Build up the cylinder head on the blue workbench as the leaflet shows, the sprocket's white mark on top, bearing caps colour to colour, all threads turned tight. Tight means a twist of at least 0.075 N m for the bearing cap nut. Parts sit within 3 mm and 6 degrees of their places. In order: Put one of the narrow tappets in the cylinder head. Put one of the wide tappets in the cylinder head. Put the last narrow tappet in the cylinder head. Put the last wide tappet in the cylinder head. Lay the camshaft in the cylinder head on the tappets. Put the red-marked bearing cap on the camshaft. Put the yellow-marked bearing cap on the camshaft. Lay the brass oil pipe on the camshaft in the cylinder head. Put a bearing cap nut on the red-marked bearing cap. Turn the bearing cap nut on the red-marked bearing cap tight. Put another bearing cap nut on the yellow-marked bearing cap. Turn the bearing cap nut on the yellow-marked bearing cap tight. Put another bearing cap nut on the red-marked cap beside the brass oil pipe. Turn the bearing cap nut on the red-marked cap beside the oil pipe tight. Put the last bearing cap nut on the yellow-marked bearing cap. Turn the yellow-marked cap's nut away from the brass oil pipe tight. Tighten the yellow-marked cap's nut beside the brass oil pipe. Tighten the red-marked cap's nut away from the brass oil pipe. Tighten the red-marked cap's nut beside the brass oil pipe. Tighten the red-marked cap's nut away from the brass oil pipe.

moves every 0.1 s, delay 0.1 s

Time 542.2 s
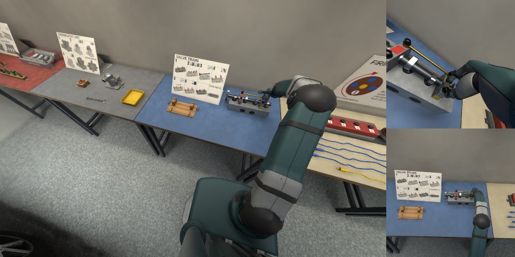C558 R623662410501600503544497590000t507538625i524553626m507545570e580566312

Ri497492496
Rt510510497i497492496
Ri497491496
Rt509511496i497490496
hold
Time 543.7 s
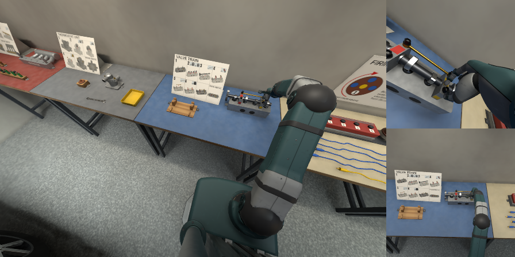C558 R623662410501600503544497590004t507532625i526559625m507545570e580566312

Rt508511499i495489497
Rt509511498i494489496
Rt510507499i496493498
Rt510507498i496493497
hold
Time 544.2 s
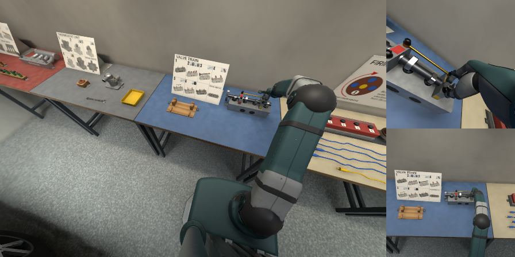C558 R623662410501600503544497590000t507538625i524553625m507545570e580566312

Rt510509497i497492496
Ri497491496
Rt509511496i496491496
Rt509511496
hold
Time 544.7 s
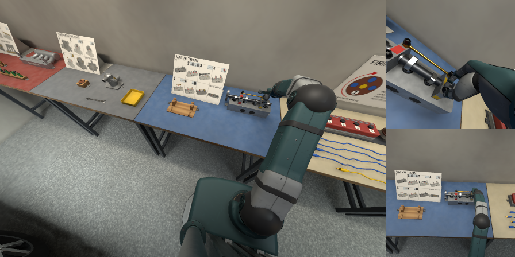C558 R622662410501600503544497590001t511535625i520556625m507545570e580566312

Ri500489496
R500500500t503498500i498503500
Rt503496500i498505500
Rt501496500i500505500
Rt496498500i505502500
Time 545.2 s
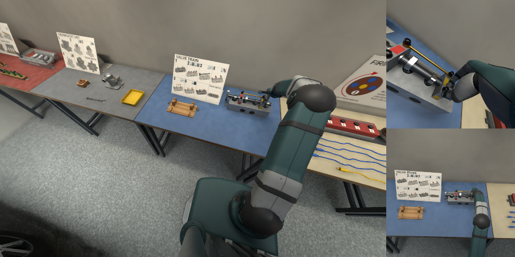C558 R623662410501600503544497590005t516532625i516559625m507545570e580566312

Rt490501500i509499500
Rt488505500i510496500
Rt492506499i507494499
Rt499508499i501493499
Rt506510499i496490498
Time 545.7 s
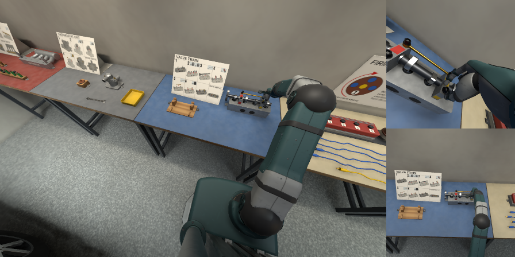C558 R623662410501600503544497590003t505534625i527558625m507545570e580566312

Rt509512498i494489497
R500500500t510507499i496493498
Rt510507499i497493497
Rt510507498
Rt510509497i497492496
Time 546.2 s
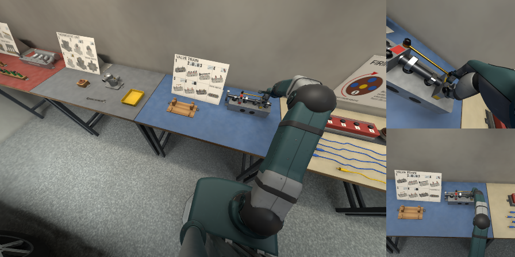C558 R623662410501600503544497590000t508537625i523554625m507545570e580566312

Ri496491496
Rt510510497i496491496
Ri497490496
Rt509512496
Ri499489496
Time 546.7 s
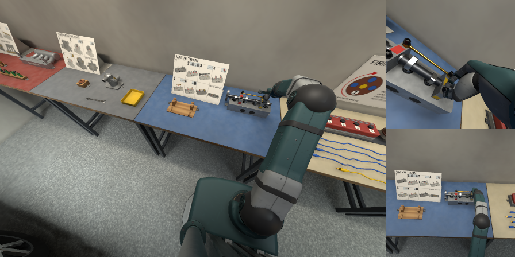C558 R623662410501600503544497590001t513534625i519556625m507545570e580566312

Rt504499500i498502500
Rt503496500i499505500
hold
Rt497497499i503503499
Rt491500500i507500500
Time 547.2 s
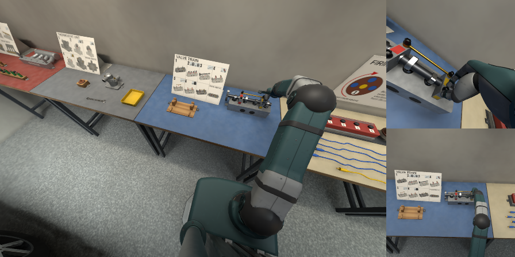C558 R622662410501600503544497590007t517531625i516560625m507545570e580566312

Rt488504500i510497500
Rt489506500i509495500
Rt497507499i504493499
Rt504509499i498491498
Rt509511498i494489497
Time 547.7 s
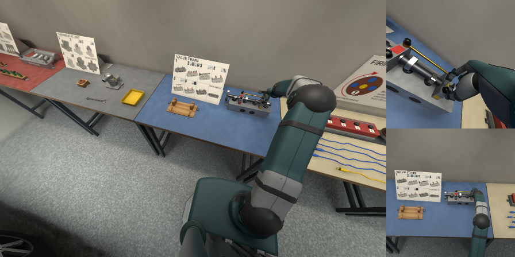C558 R623662410501600503544497590001t504535625i528556625m507545570e580566312

Rt510508499
hold
Rt510507498i497493497
Ri497492497
Rt510509497i496492496
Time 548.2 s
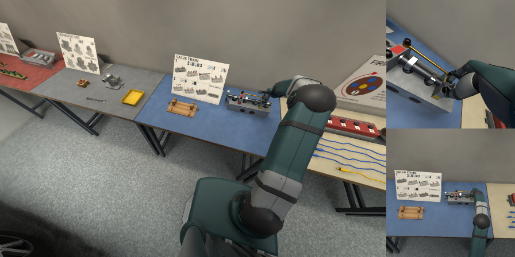C558 R623662410501600503544497590000t508537625i524554625m507545570e580566312

hold
Rt510511496i497491495
Ri497490496
hold
Rt504500500i498501500
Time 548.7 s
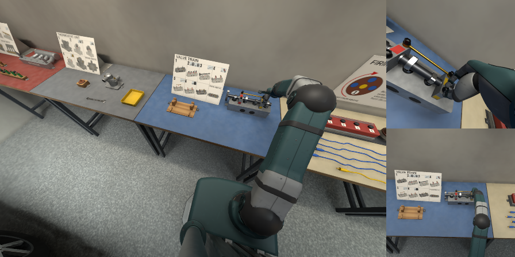C558 R623662410501600503544497590001t513534625i518556625m507545570e580566312

Rt502498500i499503500
Rt502496500i500505500
Rt499497500i501503500
Rt494499500i505501500
Rt490502500i510498500
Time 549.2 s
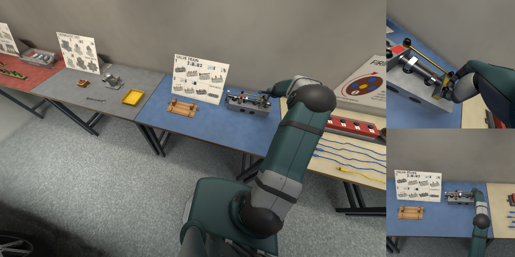C558 R623662410501600503544497590007t517530625i516561625m507545570e580566312

Rt489505500i511495500
Rt493506499i506494499
Rt501508499i500492499
Rt507511498i495490497
Rt509511498i494489496
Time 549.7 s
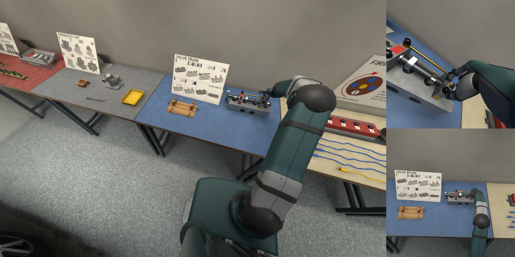C558 R623662410501600503544497590000t505536624i527555625m507545570e580566312

Rt510507499i496493497
hold
Ri497493497
Rt510509498i496492497
Rt510509497
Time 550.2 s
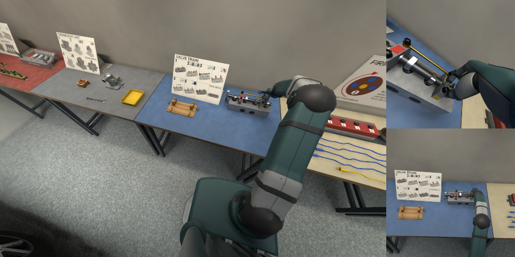C558 R623662410501600503544497590000t509537625i524554625m507545570e580566312

Rt510510496i496491496
hold
Rt509512496i498489496
hold
Rt503499500i498502500
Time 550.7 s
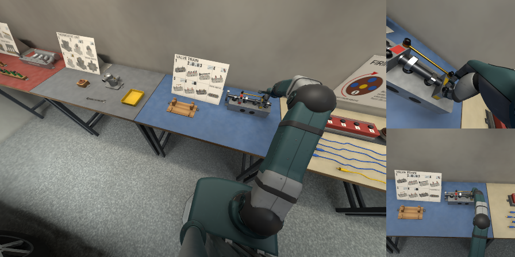C558 R623662410501600503544497590002t514534625i518556625m507545570e580566312

Rt502496500i498505500
Ri500505499
Rt497498500i504503500
Rt491501500i508500500
Rt488504499i510496500
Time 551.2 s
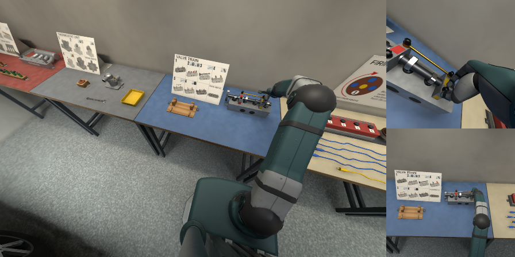C558 R623662410501600503544497590008t517530625i517561625m507545570e580566312

Rt491506500i508494500
Rt498507499i503493499
Rt505510499i497490498
Rt509511498i494488496
R500500500t510507499i495492497
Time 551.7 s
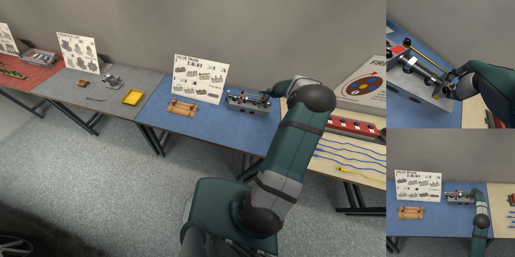C558 R623662410501600503544497590000t506537624i526553625m507545570e580566312

hold
Rt510507498i497493497
Rt510509498i497492497
Rt509509497i496492496
Rt509510497
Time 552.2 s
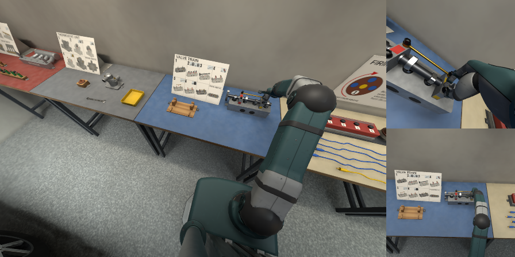C558 R623662410501600503544497590000t510536625i523554625m507545570e580566312

Rt509511496i497490496
Ri498489496
Rt508513496
Rt503500500i498501500
Rt502497500i499504500
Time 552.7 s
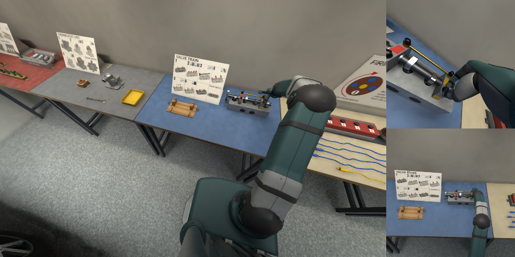C558 R623662410501600503544497590002t515534625i516557625m507545570e580566312

Rt501496499i499505499
Rt498497499i502503499
Rt493499500i507501500
Rt489503500i510497500
Rt489505500i510495500
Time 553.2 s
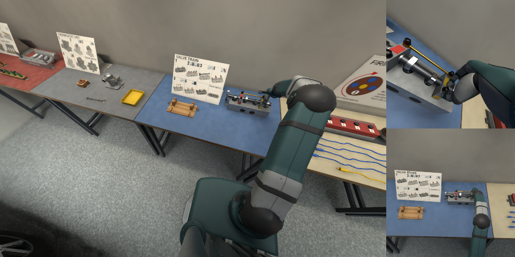C558 R623662410501600503544497590008t514530624i518561625m507545570e580566312

Rt495507500i505494500
Rt503509500i499492499
Rt509511498i495489497
Rt509511498i494489497
Rt510506499i496493498
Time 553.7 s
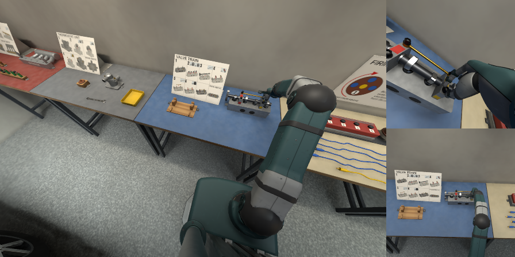C558 R623662410501600503544497590000t507538625i526553625m507545570e580566312

Rt510506499
Rt510507498i497492496
R500501500t510509497
Ri496491496
Rt510511496i496491496
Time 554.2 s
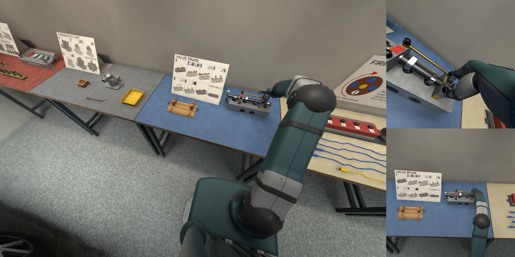C558 R623662410501600503544497590000t510536625i522555625m507545570e580566312

hold
hold
Rt507513496i500489496
Rt503498500i498503500
Rt503495500i498505500
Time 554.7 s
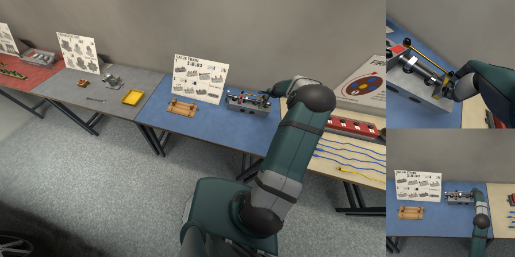C558 R623662410501600503544497590002t515534625i517557625m507545570e580566312

Rt501496500i500505500
Rt496498500i505502500
Rt490502500i509499500
Rt488505500i511495500
Rt492506499i507494499
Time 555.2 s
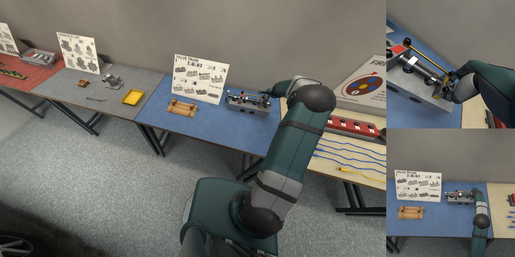C558 R623662410501600503544497590008t512530625i521561626m507545570e580566312

Rt499508499i501493499
Rt506510498i496490497
Rt509511498i494489496
Rt510507499i496493497
hold
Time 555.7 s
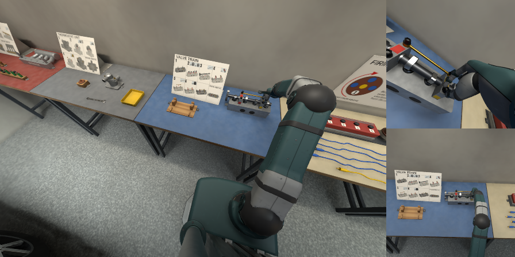C558 R623662410501600503544497590000t507538624i525553624m507545570e580566312

Rt510507498i497493497
Rt510508498i496492497
Rt510509497
Ri496491496
Rt509511496
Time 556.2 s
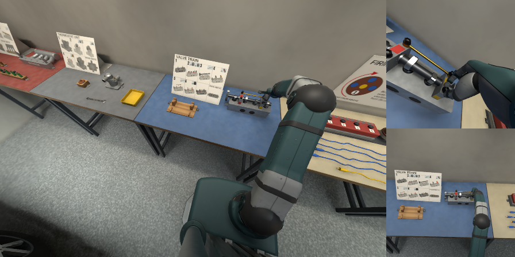C558 R623662410501600503544497590000t511535625i521555625m507545570e580566312

hold
Rt507513496i499489496
Rt504499500i498501500
Rt503496500i498504500
Ri500505500
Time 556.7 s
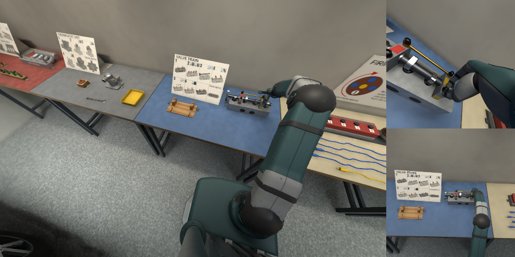C558 R623662410501600503544497590003t515533625i516557625m507545570e580566312

Rt497497500i503503500
Rt492500500i508501500
Rt488504500i510497500
Rt489506500i509495500
Rt496507499i503493499
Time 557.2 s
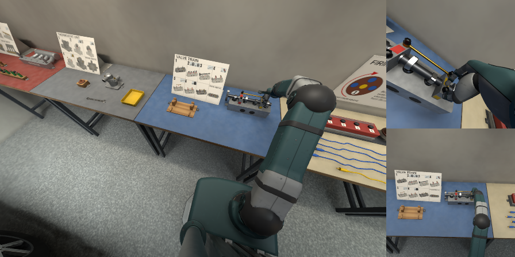C558 R623662410501600503544497590007t510531625i523561625m507545570e580566312

Rt504509499i498491498
Rt509511498i494488497
Rt511507499i496492498
hold
Ri497493497
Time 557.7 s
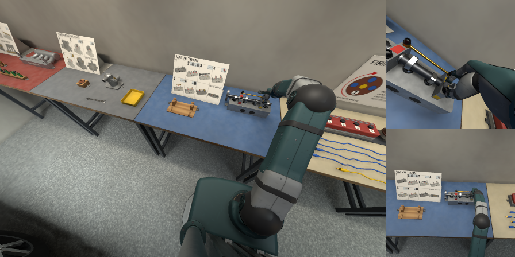C558 R623662410501600503544497590000t507538625i524553625m507545570e580566312

Rt509508498i496492496
Rt510509497i496492496
Ri496491496
Rt510511496
Ri497490496
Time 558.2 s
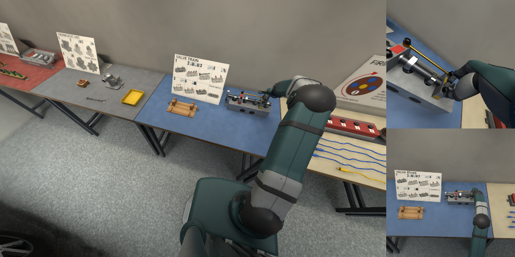C558 R623662410501600503544497590000t511535625i521555625m507545570e580566312

hold
Rt504500500i497501500
Rt503498500i499503500
Rt502496500i499505500
Rt500497499i502504499
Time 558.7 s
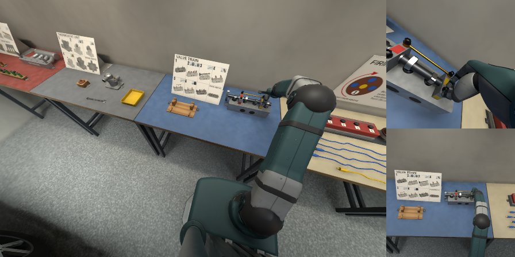C558 R622662410501600503544497590004t516533625i516558626m507545570e580566312

Rt495499500i506502500
Rt490502500i510498500
Rt488505500i510495500
Rt493506499i506494499
Rt501508499i500492498
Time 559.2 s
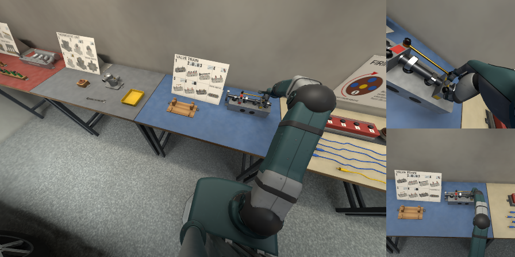C558 R623662410501600503544497590005t507532625i526559625m507545570e580566312

Rt507511498i495489497
Rt509511498i494488497
Rt510507499i496493498
hold
Ri497493497
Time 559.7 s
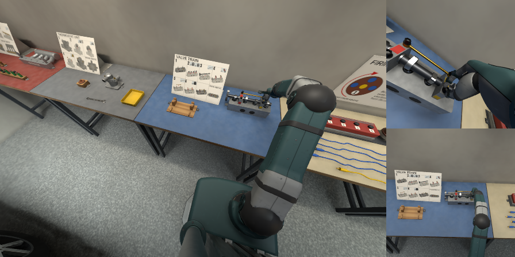C558 R623662410501600503544497590000t507537624i524553625m507545570e580566312

Rt510509497i496492496
Ri496492496
Rt510510497i496491496
Rt509511496i497490496
Rt509512496
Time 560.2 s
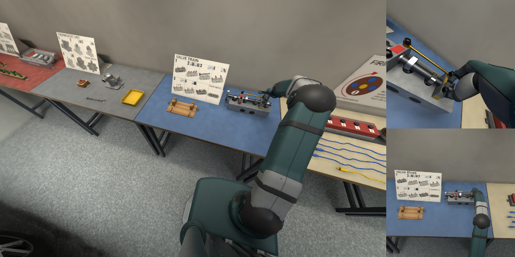C558 R623662410501600503544497590001t511535625i520556625m507545570e580566312

hold
Rt503499500i498502500
Rt502496500i499505500
Rt501496500
Rt496498500i504503500
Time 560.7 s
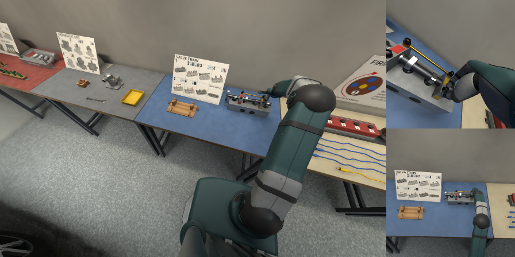C558 R623662410501600503544497590005t517532625i516559625m507545570e580566312

Rt491501500i508500500
R500500500t488504500i510496500
Rt491506499i508494499
Rt498507499i503493499
Rt505510499i497491498
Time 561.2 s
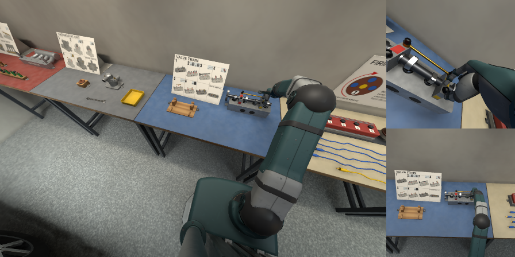C558 R623662410501600503544497590003t505533625i526558625m507545570e580566312

Rt509511499i494489497
Rt510507499i495492498
hold
Rt510507498i497493497
Rt509509497i497492496
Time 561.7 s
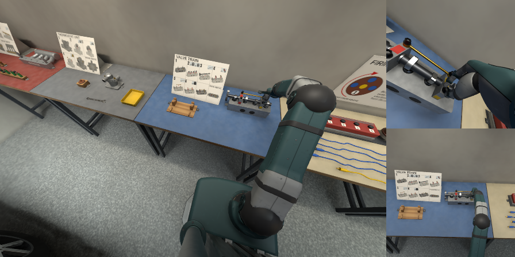C558 R623662410501600503544497590000t508537625i523554626m507545570e580566312

Rt510510497i497492496
Ri497491496
Rt509511496
Rt509512496i497490496
hold
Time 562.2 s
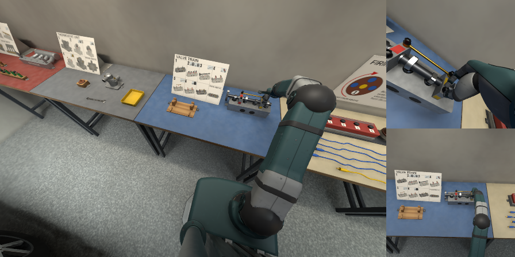C558 R622662410501600503543497590001t511535625i520556625m507545570e580566312

Rt506499500i497501500
Rt506497500i499504500
Rt505496500i499505500
Rt500498499i502503499
Rt493500500i506501500
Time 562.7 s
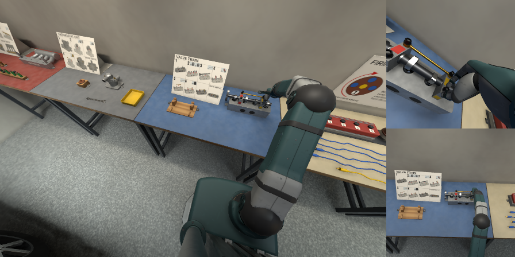C558 R622662410501600503543497590006t517531625i516560625m507545570e580566313

Rt489503500i510498500
Rt489505500i510495500
Rt495506500i506494500
Rt502509499i499491498
Rt508511499i495489497
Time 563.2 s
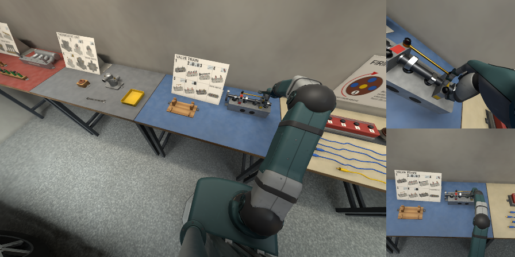C558 R623662410501600503544497590002t505534625i528557625m507545570e580566312

Rt509511498i494489496
Rt510508499i495492498
Rt510508498i496492497
hold
Rt509510497i497491496
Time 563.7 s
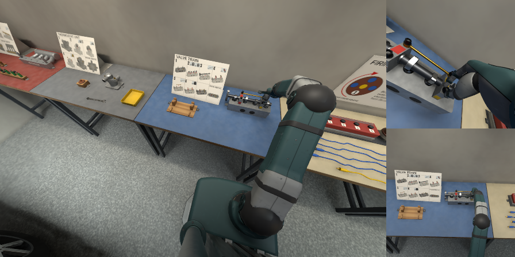C558 R622662410501600503544497590000t509536625i523555626m507545570e580566312

Rt509511496i496491495
hold
Rt509512496i497490496
hold
Ri499489496
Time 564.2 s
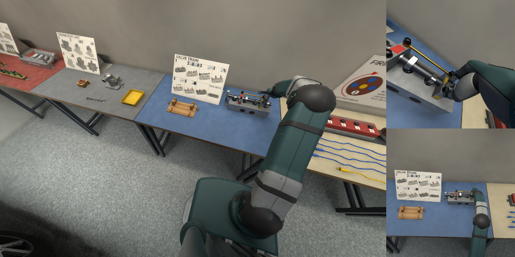C558 R622662410501600503544497590001t512535625i519556625m507545570e580566312

Rt505498500i498503500
Rt505495500i498505500
Rt503496500i500505500
Rt497498500i505502500
Rt491502500i509499500
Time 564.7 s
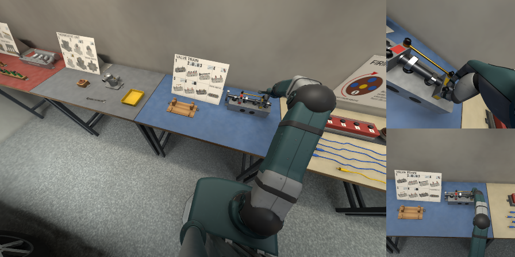C558 R622662410501600503543497590008t516530625i516561625m507545570e580566313

Rt488505500i510496500
Rt492506499i507494499
Rt499508499i501492499
Rt506510499i496490498
Rt509511498i494488496
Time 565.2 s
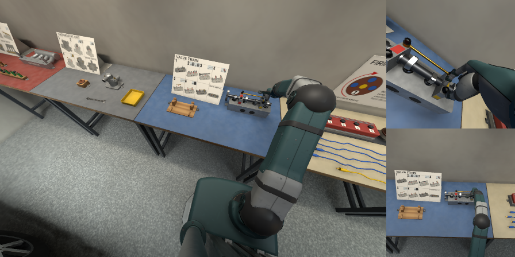C558 R623662410501600503544497590000t505537624i527554625m507545570e580566312

Rt511508499i496492497
Ri496492497
Rt510508498
Rt509509497i496492496
Rt509510496
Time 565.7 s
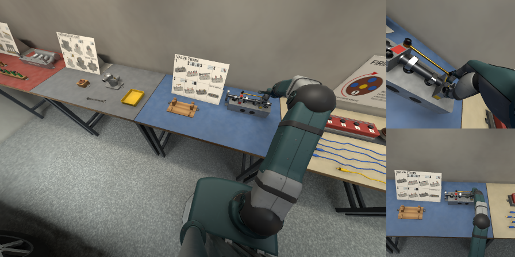C558 R622662410501600503544497590000t510535625i523555626m507545570e580566312

Rt509511496i496490495
hold
R500500500t508512496i497489496
Ri499489496
Rt505499500i498502500
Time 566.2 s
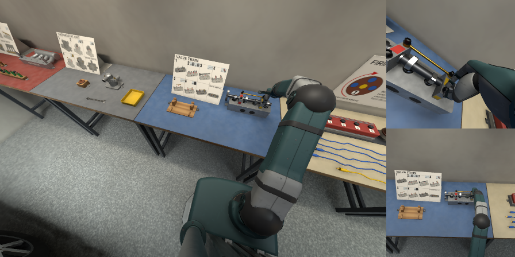C558 R622662410501600503543497590002t512534625i517556625m507545570e580566312

Rt505496500i499505500
Rt504496500
Rt499498500i503503500
Rt493500500i508500500
Rt489504500i511497500
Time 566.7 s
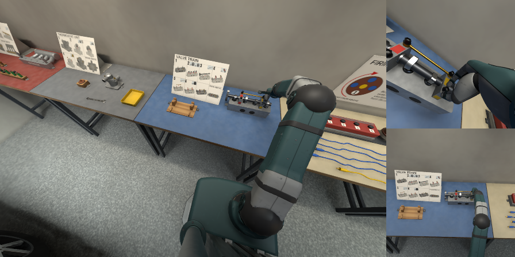C558 R623662410501600503544497590008t515530625i517561625m507545570e580566313

Rt489506500i509495500
Rt496507499i504494499
Rt504509499i498491498
Rt509511498i494488497
Rt511508499
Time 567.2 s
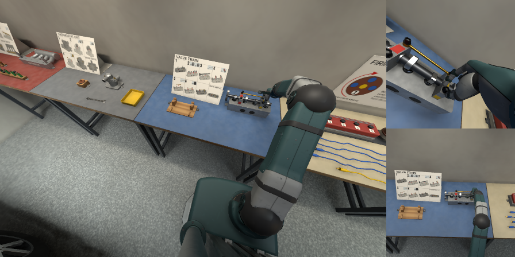C558 R623662410501600503544497590000t506537624i526554625m507545570e580566313

Ri496492497
Ri496492496
Rt509510497
Ri496492496
Rt509511496i496491496
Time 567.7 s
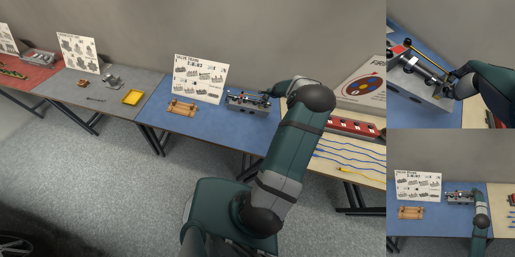C558 R622662410501600503544497590000t511535625i523555625m507545570e580566312

hold
Rt508512496i497490496
Ri499489496
Rt505500500i498501500
Rt505497500i499503500
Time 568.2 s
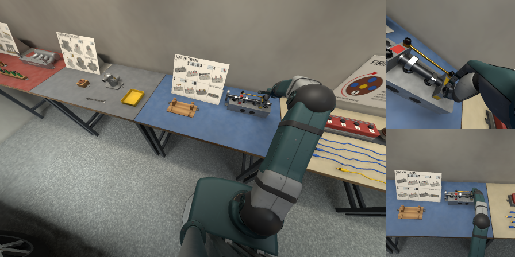C558 R622662410501600503543497590002t512534625i517556625m507545570e580566313

Rt505496500i499505500
Rt501497499i501504499
Rt495499500i506502500
Rt490502500i510498500
Rt488505500i510495500
